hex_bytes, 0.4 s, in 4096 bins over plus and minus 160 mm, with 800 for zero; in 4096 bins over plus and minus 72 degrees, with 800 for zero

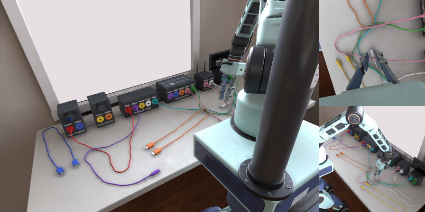R 290 464 844, -22 97 -13, -50 0 86, 25. Base. Camera 1303, -5 50 87, 100 10 0

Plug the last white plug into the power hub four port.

7EA7FB97E80880C7C8DF8800800800
